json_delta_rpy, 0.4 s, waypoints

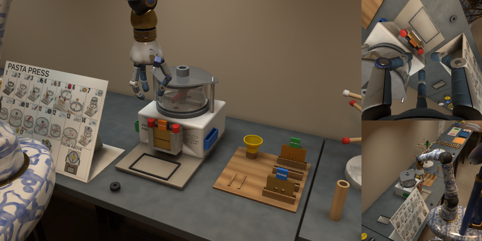R 383 -282 244, 1 -1 -100, -10 100 -1, 45, tips 0 -30 147, 26 15 147, -26 15 147. Base. Camera -490 -583 654, 85 21 -48, 23 -97 -2

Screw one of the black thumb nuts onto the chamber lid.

{"arm": {"position": {"x": -113.2, "y": 47.9, "z": -114.1}, "rotation": {"roll": 0.8, "pitch": 0.7, "yaw": -2.8}, "grip": 0.31, "thumb": {"thumb_x": 0.0, "thumb_y": 0.0, "thumb_z": 0.1}, "index": {"index_x": -0.1, "index_y": 0.0, "index_z": 0.1}, "middle": {"middle_x": 0.2, "middle_y": 0.0, "middle_z": 0.1}}, "base": {"forward": 0.0, "left": -0.1, "turn_left": 0.0}}
